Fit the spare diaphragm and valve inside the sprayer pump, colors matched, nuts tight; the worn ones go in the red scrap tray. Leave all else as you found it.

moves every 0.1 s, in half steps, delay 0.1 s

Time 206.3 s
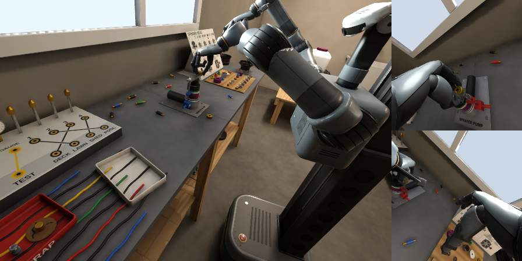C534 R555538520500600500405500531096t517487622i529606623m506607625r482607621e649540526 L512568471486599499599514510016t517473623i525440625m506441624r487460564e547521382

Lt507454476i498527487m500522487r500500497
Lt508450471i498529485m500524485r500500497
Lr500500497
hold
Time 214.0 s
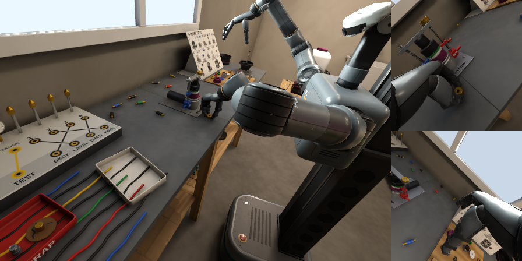C534 R555538520500600500405500531096t517487622i529606623m506607625r482607621e649540526 L528606441498600502572503431018t517473624i525439625m506440625r487460563e536541333

L498466501t501485496r500500497
L496442501
L492426503r500499497
L485414505
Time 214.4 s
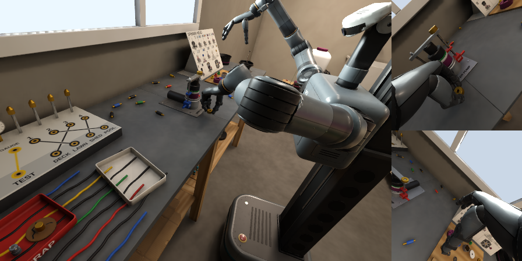C534 R555538520500600500405500531096t517487622i529606623m506607625r482607621e649541526 L527595441497600502572503431018t517473624i525439625m506439625r487460559e538535332

L475410508e518456502
L467410514r500499498
L460412518
L450420519
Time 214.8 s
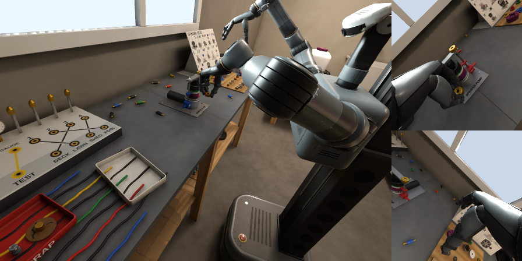C534 R555538520500600500405500531096t517487622i529606623m506607625r482607621e648541526 L520576444498600502572503431018t517473624i525439625m506439625r487458557e541528333

L442428522
L438442523
L438458523e495490535
L448476520
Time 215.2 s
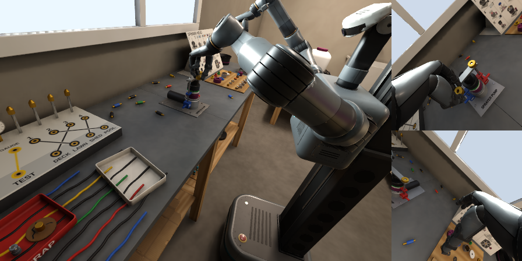C534 R555538520500600500405500531096t517487622i529606623m506607625r482607621e648541526 L507563449498600502572503431018t517473624i525439625m506439625r487458556e540525340

L461490516
L477506508
L490512501
L497510499
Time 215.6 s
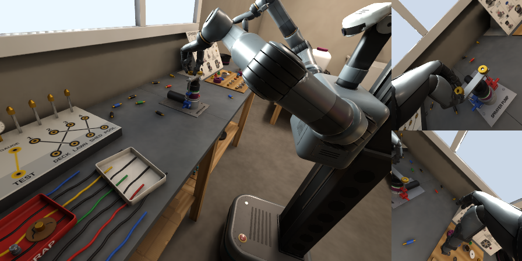C534 R555538520500600500405500531096t517487622i529606623m506607625r482607621e648541526 L501563451498600502572503431018t517473624i525439625m506439625r487458556e539526343

L500504500
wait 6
L502500499
hold
L499500498
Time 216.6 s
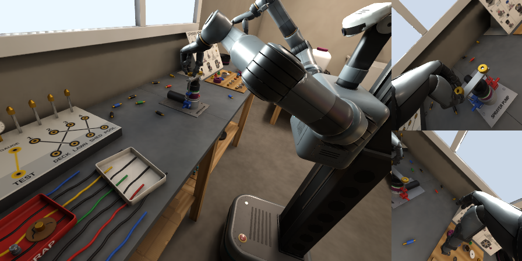C534 R555538520500600500405500531096t517487622i529606623m506607625r482607621e648541526 L501564451498600502572503431018t517473624i525439625m506439625r487458556e539526343

hold
L500500500
L500502500
L500504500
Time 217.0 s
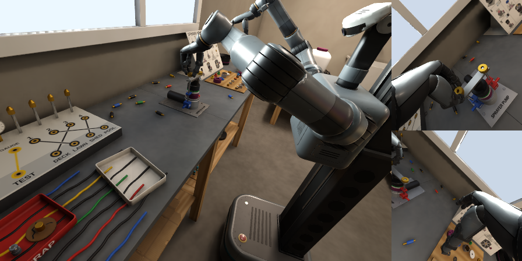C534 R555538520500600500405500531096t517487622i529606623m506607625r482607621e648541526 L501564451498600502572503431018t517473624i525439625m506439625r487458556e539526343

L502508499
L502510499
L499510498
L499508498500502500500
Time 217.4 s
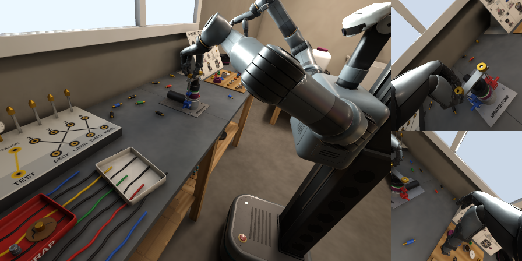C534 R555538520500600500405500531096t517487622i529606623m506607625r482607621e648541526 L501566451498600502572503431018t517473624i525439625m506439625r487458556e539527343

L500504500500516500500
L500502500500530500500
L499502498500536500500
L499502498500536500500e497508492
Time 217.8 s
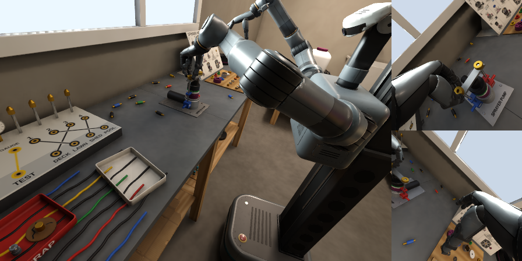C534 R555538520500600500405500531096t517487622i529606623m506607625r482607621e648541526 L501566451498600503558503419018t517473624i525439625m506439625r487458556e538530341

L499502498500536500500t500486496i500507497r500499500
L499500498500536500500
L497502499500536500500
L497500499500538500500
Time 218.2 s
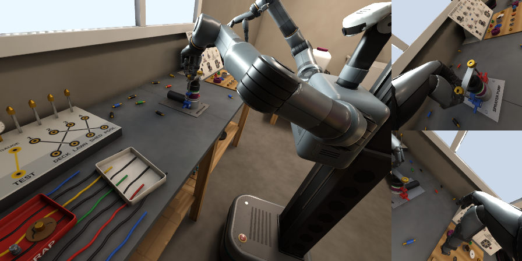C534 R555538520500600500405500531096t517487622i529606623m506607625r482607621e649540526 L502567451498600503534504406018t517473623i525439624m506440625r486457556e537532341

L497500499499538498500
L497500499499534498500
L497500499500520500500
hold
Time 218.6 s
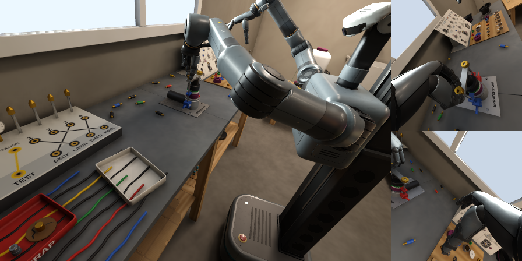C534 R555538520500600500405500531096t517487622i529606623m506607625r482607621e649540526 L502567451500600503511503401018t517473623i525439624m506440625r486457556e535536343

hold
L497500499500500500500t499490498i500505499m500505498
Lt500496499i500502499m500502499
Lt500501500i500499500m500499500
Lt500501500i500499500m500499500
Lt500502500i500498500m500498500
L501500497500496500500t500502500i500498500m500498500
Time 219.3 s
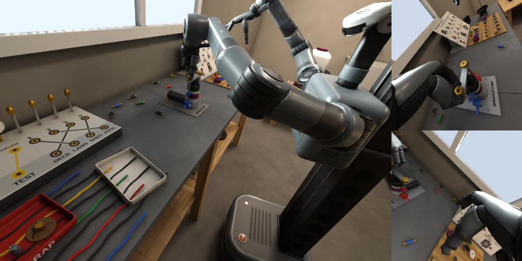C534 R555538520500600500405500531096t517487622i529606623m506607625r482607621e649540526 L501567451500600503511503401022t517475624i525436624m506438625r486457556e535536343

L508502487503486501500t500503500i500498500m500498500
L519504476507474502500t500501500i500498500m500498500e517484450
L528502484504468501500t500499500
L536502500502466499500i500502499m500505498
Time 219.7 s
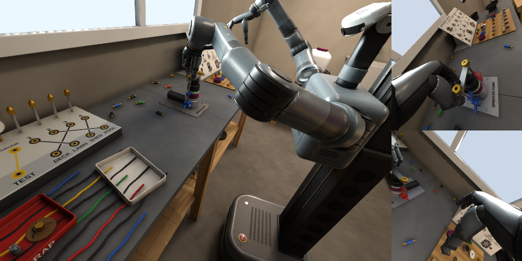C534 R554538520500600500405500531096t517487622i529606623m506607625r482607621e648541526 L504567448498600506527507404031t517477624i525432625m506426627r486457556e538533336

L528502520500466500500i500503499m500511497
L512500530500466500500m500514496
L486498528500466500500m500512496
L467500520500466500500
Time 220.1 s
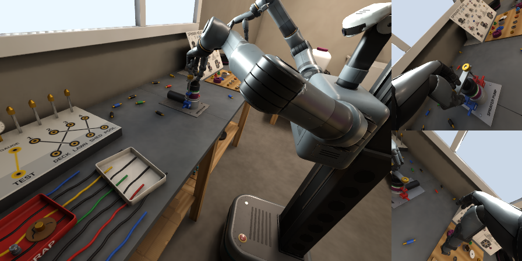C534 R555538520500600500405500531096t517487622i529606623m506607625r482607621e648541526 L506567453496600506550507414023t517475624i525434624m506438624r486457556e538530341

L461500503500466500500m500500501e501486523
L463500490500468500500i500499501m500493502r500501504
L466498476500474500500m500492502
L469502464500480500500t495494499r500501503
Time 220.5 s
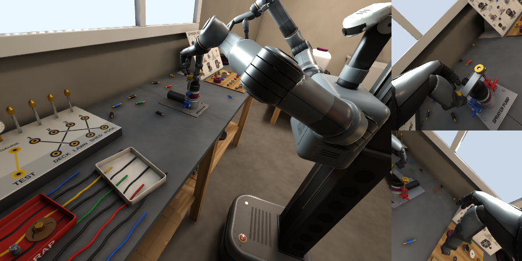C534 R556537520500600500405500531096t517487622i529606623m506607625r482607621e649541526 L500566452496600505569507428032t521482624i525433625m506434625r487458559e538528343

L484504459t494490499
L506506462t497490499
L528502482t500497500i500499500r500501503
L535498505t501501500r500501504
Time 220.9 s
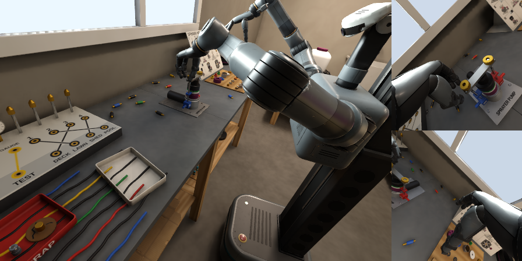C534 R554538520500600500405500531096t517487622i529606623m506607625r482607621e648541526 L499567445495600505572507431025t515472623i525432625m506432625r487459561e540528337

L534500520498500501500r500501504
L537500528t501502500
L536500526i499510498
L532498525i499510498m500503499r500500501e500490519
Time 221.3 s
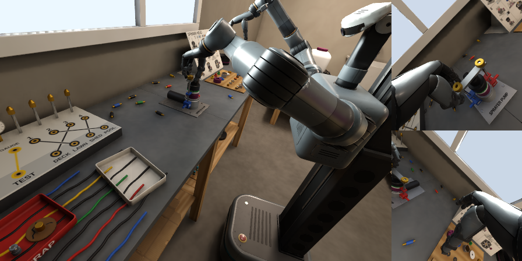C534 R554538520500600500405500531096t517487622i529606623m506607625r482607621e648541526 L505568450495600504573507432031t517475624i526430625m506425627r487460565e539527340

L518498528m500508497e500490523
L501498527i500499500m500511497
L481498519m500509497
L464498506m500502500
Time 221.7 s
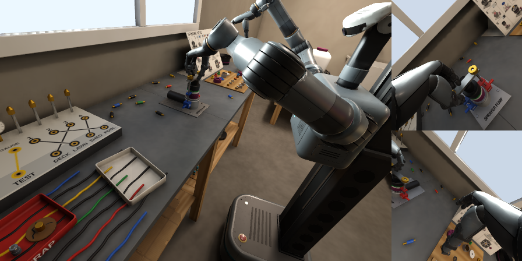C534 R555538520500600500405500531096t517487622i529606623m506607625r482607621e649540526 L505567455495600504572506431025t517475624i525433624m506434624r487460565e539526345

L461500492m500498501r500500501
L468500481
R499500498 L471500470t498497500
L470502462t494495499
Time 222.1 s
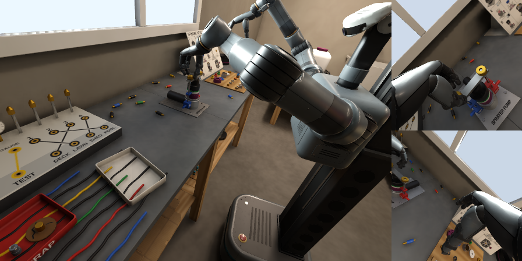C534 R556537520500600500405500531096t517487622i529606623m506607625r482607621e649541526 L500567453495600504572506431033t522481625i525433624m506432625r487460566e538527344

R492500496 L481504458t493491499
L503506461t496490498
L528502482t500498500
R507498502 L538498506e506490498
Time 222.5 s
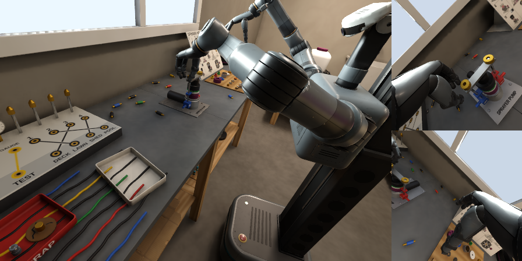C534 R554538520500600500405500531096t517487622i529606623m506607625r482607621e648541527 L499568445495600504572507431024t515472623i525432624m506432625r487460566e540528337

L534500520500500500500t502502500e504488511
L537502528
L535500528i499510499
L532498527i499510499
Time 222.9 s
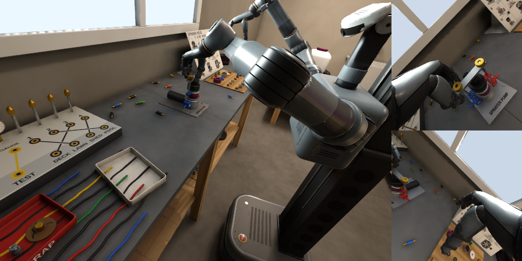C534 R554538520500600500405500531096t517487622i529606623m506607625r482607621e648541526 L504568450495600504573507432031t517474623i526429625m506425626r487460566e540526340

L520498527m500508498
L501498527i500499500m500510497
L479498518m500508497
L464498506m500501499
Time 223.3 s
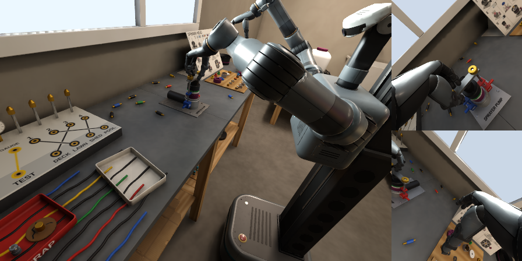C534 R555537520500600500405500531096t517487622i529606623m506607625r482607621e648541526 L505567455495600504572507431025t517474623i525433624m506434624r487460566e539526345

L463500492m500499501
R499500498 L468500481m500498501
L469500471
L468502462t494496500m500499500
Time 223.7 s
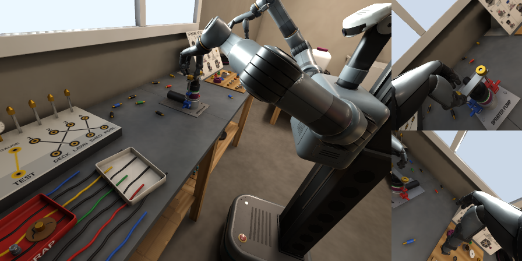C534 R556537520500600500405500531096t517487622i529606623m506607625r482607621e648541526 L500567453495600504572507431033t522481624i525432625m506433624r487460566e538528344

R492500496 L481504456t493492499e508496463
L503506461t495490499
L528502482t499497499
R507500502 L538498506t501500500
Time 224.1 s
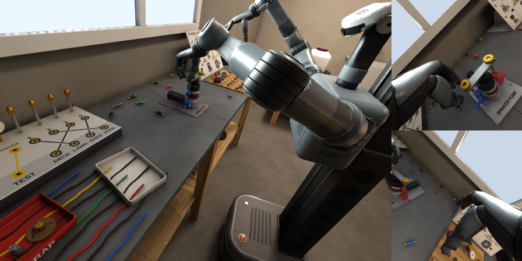C534 R554538520500600500405500531096t517487622i529606623m506607625r482607621e648541527 L499568445495600505573507432025t515473623i525432625m506432624r487460566e540527337

L534498520
R501500502 L537500528
R505498502 L534500526t501501500i499510498
L532500527i499510498
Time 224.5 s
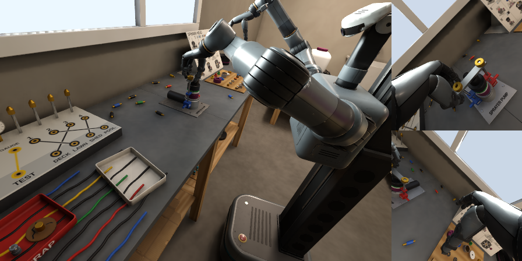C534 R554538520500600500405500531096t517487622i529606623m506607625r482607621e648541526 L504568449495600504573507432031t516474623i526429625m506425626r487460566e540527340

R504498499 L520498527i499507499m500508498
L501498527i500500501m500510498
L479498518i500498501m500509498
L464500506m500502500
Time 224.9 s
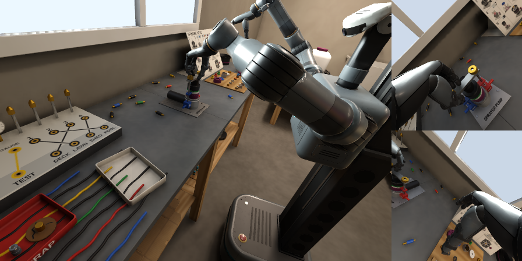C534 R555538520500600500405500531096t517487622i529606623m506607625r482607621e649541526 L505567455495600504572507431025t517474623i525434625m506434624r487460566e539527345

L461500492i500498500m500499500
R499498498 L468500481m500497501e501500489
L469500471
R497500497 L470502462t494496499
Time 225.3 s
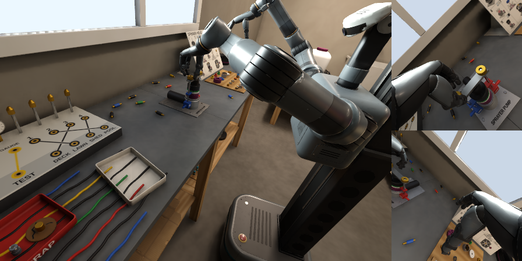C534 R556537521500600500405500531096t517487622i529606623m506607625r482607621e649540526 L500567453495600504572507431033t522482624i525432625m506432625r487460566e538527344

L482504455t493491499
L501504460t495490499
L511500477t500497500
L511498496t501500500
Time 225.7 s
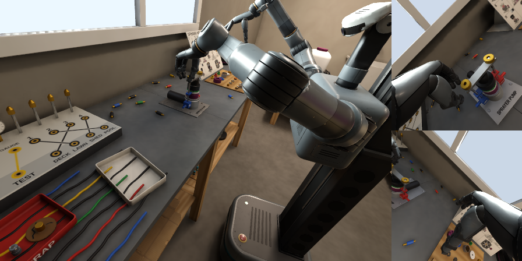C534 R554538520500600500405500531096t517487622i529606623m506607625r482607621e648541526 L498568444495600505573507431024t515473623i525432625m506432625r487460566e540528336

R503500501 Lt502502500
hold
L497500499
L502498499
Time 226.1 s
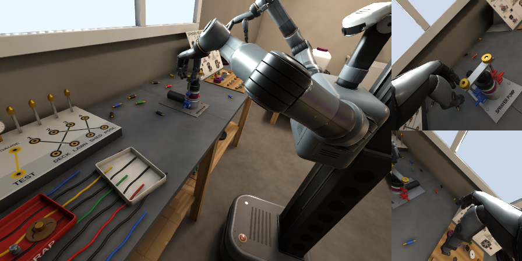C534 R554538520500600500405500531096t517487622i529606623m506607625r482607621e648540526 L498568445495600504572507431026t517474623i525432625m506432625r487460566e540528337

L516498505
L529500511
L534502520
L536502526i499506499
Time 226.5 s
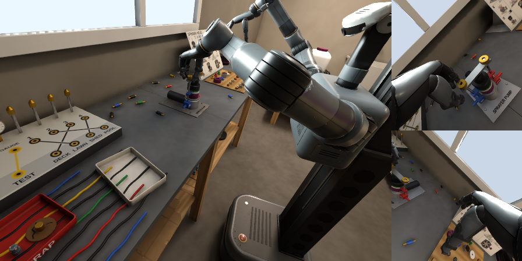C534 R554538520500600500405500531096t517487622i529606623m506607625r482607621e648540526 L502568447495600505573507432030t517475623i526424626m506432625r487460566e540527338

L534500524i499510499e500490519
L530500526i499510498
L521500529i499509498m500508497
L506498530i499510498m500510497
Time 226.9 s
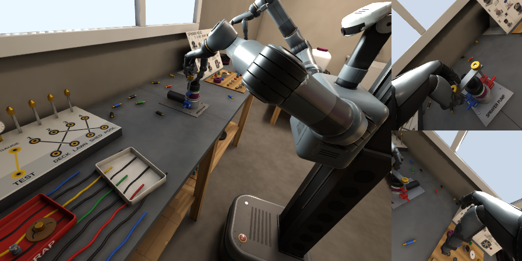C534 R554538520500600500405500531096t517487622i529606623m506607625r482607621e649540526 L506568453495600504573507432030t517475623i526428625m506428626r487460566e539526343

R504498501 L488496519i499510498m500507498
L470498506i499508498m500501500
L463500492i500499500m500498501
L466500482i500495501
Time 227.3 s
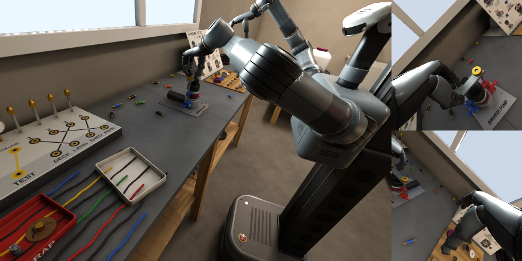C534 R555538520500600500405500531096t517487622i529606623m506607625r482607621e649540526 L502568455495600504572506431024t518476624i525438623m506434624r487460566e538527346

R499500498 L469500471
R497500497 L470502462t495496500i500497501
L481504456t493491499
L503504461t496490499i500499500e512494462
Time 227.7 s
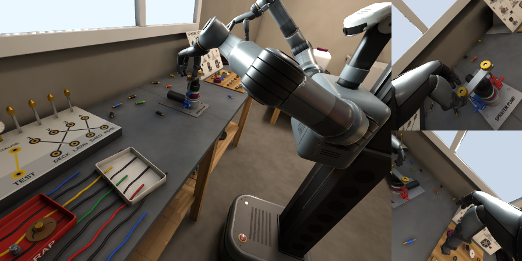C534 R555538520500600500405500531096t517487622i529606623m506607625r482607621e649540526 L497568448495600504573507431028t516476624i525432625m506432625r487460566e539529340

L526502483t499497499
L537498504t501500500
R503498503 L534500520t502502500
L535500528i499506499
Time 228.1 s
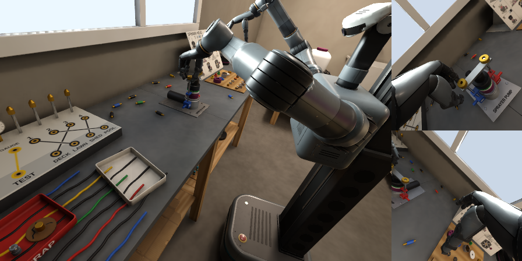C534 R554538520500600500405500531096t517487622i529606623m506607625r482607621e648541526 L502568447495600505573507432029t516473623i526424625m506432625r487460566e540527338

L534500526i499510499
R506498498 L532498525i499510499
L520498529i499508499m500507498
L506498530i499510498m500509497
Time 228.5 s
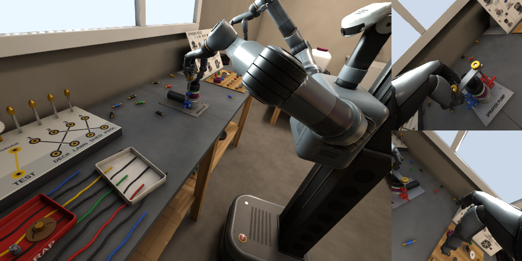C534 R554538520500600500405500531096t517487622i529606623m506607625r482607621e648541526 L506568452495600504573507432030t517474623i526428626m506427626r487460566e539527342

L488498519i499510498m500508498
L470498506i499508498m500502500
L464500493i500501500m500499501
L467500484i500496501e501500491
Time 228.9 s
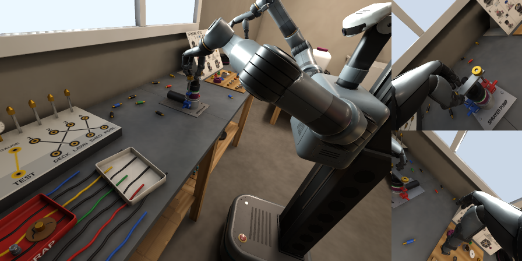C534 R555538520500600500405500531096t517487622i529606623m506607625r482607621e649541526 L502568455495600504572506431024t519476624i525438624m506434624r487460566e538528345

R497500499 L467500473i500495501m500498500
L470502462500498500500t494496500i500496501
L484504455500488500500t493491499
L507504459500480500500t495490498i500499500
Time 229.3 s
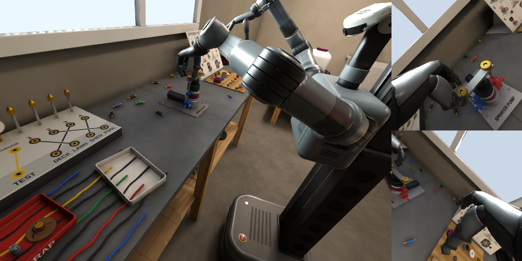C534 R555538520500600500405500531096t517487622i529606623m506607625r482607621e648541526 L497568448495600504575506434028t516476624i525432625m506432624r487460566e539528340

L530502483501474502500t499497499
L539498510501470502500t501500500
R505498502 L535500528498468501500t502502501
L530502538497468499500e501478559
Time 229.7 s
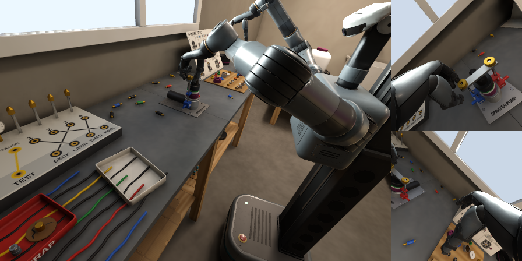C534 R554538520500600500405500531096t517487622i529606623m506607625r482607621e648541526 L503568447493600503588507453029t516474623i526425626m506432624r487460566e540525342

R505500502 L525500542500468500500t501501500i499509498e503478564
L524498547502470499500i499509499
L512498555502472499500i499510498
R507504515 L502498561502474499500
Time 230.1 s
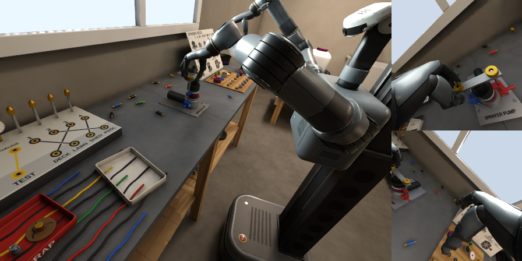C534 R553537517500600501405500530096t517487622i529606623m506607625r482607621e648540526 L502568449493600500598507480027t517475623i526430625m506432624r487460566e541522354

R508506518 L503496554503484501500i499507498
L498502511499486504500i500499500m500502500
R497496491 L491500475502482506500i500496501
R487494481 L488502460502478506500
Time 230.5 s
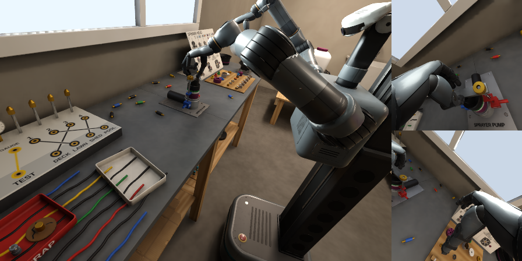C534 R556538521500600500405500532096t517487622i529606623m506607625r482607621e650540526 L503568457490600500599510492026t517475623i525435624m506432625r487460566e541521362

R488500491 L491502469502478506500t500499500
R497504503 L497502484499480504500
L501500491499484504500
R504498501 L502500493499488504500
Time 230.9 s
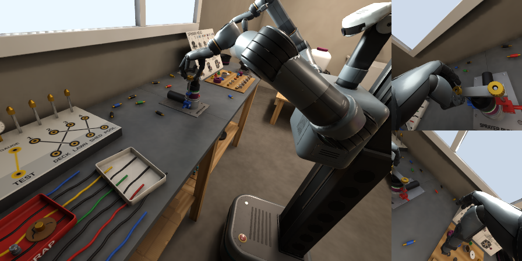C534 R554538520500600500405500531096t517487622i529606623m506607625r482607621e647541527 L502568451487599499599513507026t517475624i525433624m506432625r487460566e541521361

hold
R503500501
hold
hold
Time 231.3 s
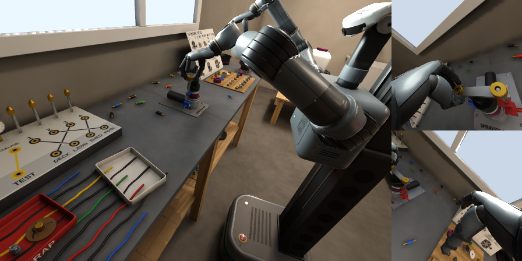C534 R555538520500600500405500531096t517487622i529606623m506607625r482607621e649540526 L502568450486599498598514510026t517475623i525433624m506432625r487460566e541521362

hold
hold
L498498501t500495500i500504500m500506500
L496496501499500498500
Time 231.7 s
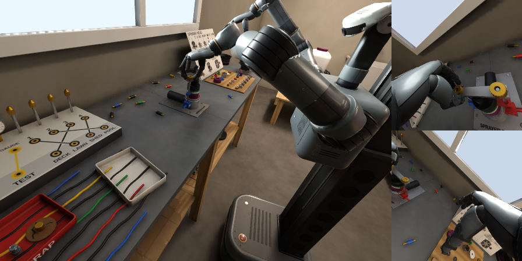C534 R555538520500600500405500531096t517487622i529606623m506607625r482607621e649540526 L501568451486599498599514510025t517474624i525433624m506433625r487460566e541521362

L498496501t501500500i500504500m500506500
L498498501i500504500m500500499
Lt500500499i500504500
Li500504500
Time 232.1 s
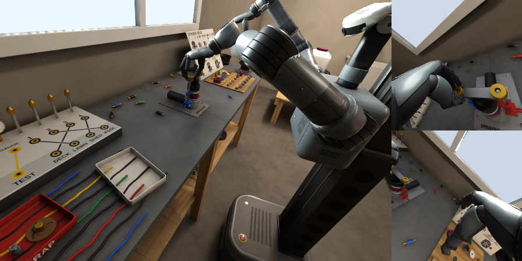C534 R555538520500600500405500531096t517487622i529606623m506607625r482607621e649540526 L501568451487599498599513510022t517475624i525438625m506436624r487460566e541521362

Lt500497500i500500499m500501500
Lt502478495i499509497m500510497r500500499
Lt504466487i499515494m500516493r500500497
Lt504465486i499516494m500516493
L499500498500504500500t505462483i498519492m500518491r500500497e502494495
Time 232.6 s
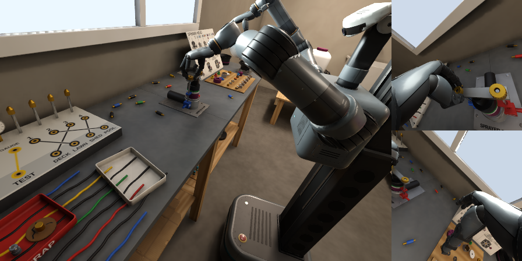C534 R555538520500600500405500531096t517487622i529606623m506607625r482607621e649540526 L501568451487599498599513510017t517471623i525439624m506438624r487460564e541521362

L499498498500516500500t506459479i498522490m500520489r500500497e502496480
L499498498500530500500t507455475i498524489m500523488
L499498498502536499500t508452471i498527487m500525486r500500497
L499498496503538501500i498525487m500526485
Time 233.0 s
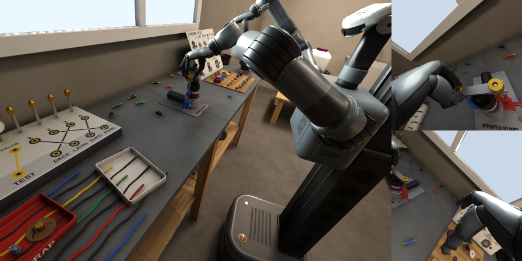C534 R555538520500600500405500531096t517487622i529606623m506607625r482607621e649541526 L502568451487599501599513491014t518470623i525441624m506437624r487460561e541521356

R499498498 L498498494501538502500i498524488r500499497
L497498497500538500500t505453472e497506461
L497498497502538499500
L497498497502538499500r500499499
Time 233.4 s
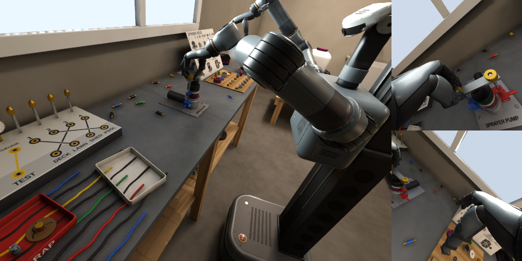C534 R555537520500600500405500531096t517487622i529606623m506607625r482607621e649540526 L502568451488599505592513464014t520469623i525441624m506438624r487459558e540523348

L497498497501538502500
L497498497501536502500
L495498498500528500500
L495498498500520500500
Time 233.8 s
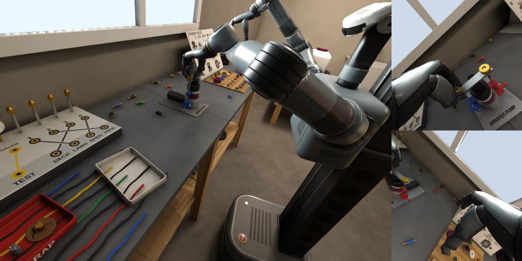C534 R555538520500600500405500531096t517487622i529606623m506607625r482607621e649540526 L502568451489599508581513443013t522469623i525441624m506439624r487458557e539526342

L497498497501514502500t501454472r500499499
L497498497501514502500
L495498498500514500500
L491498493500514500500t499458475i499518491m500527484
